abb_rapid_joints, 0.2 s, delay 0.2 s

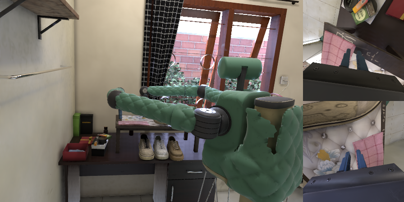R joints 97 20 -97 78 112 -87 -4, 858 28 996, -23 13 -97, -84 47 26, 20. L joints 96 26 -100 62 104 -103 -74, 949 202 982, -31 10 -95, 89 -33 -33, 20. Torso joints 627. Base. Camera -511 1065 1457, 76 -62 -19, -62 -78 6
T_ROB_R: MoveAbsJ [96.8,20.4,-97.1,77.9,111.7,-87.4,-4.5], vmax, fine, tool0;
T_ROB_R: g_MoveTo 19.6;
T_ROB_L: MoveAbsJ [95.9,25.5,-100.0,62.1,103.6,-103.5,-74.0], vmax, fine, tool0;
T_ROB_L: g_MoveTo 19.6;
Set_torso [627.5];
Set_base [0.0,0.0,0.0];

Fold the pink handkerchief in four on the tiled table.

T_ROB_R: MoveAbsJ [101.3,21.5,-98.3,82.7,107.6,-87.3,-0.7], vmax, fine, tool0;
T_ROB_L: MoveAbsJ [94.8,29.0,-97.5,61.3,110.4,-102.9,-52.0], vmax, fine, tool0;
T_ROB_L: g_MoveTo 59.6;
Set_base [0.0,0.1,0.0];
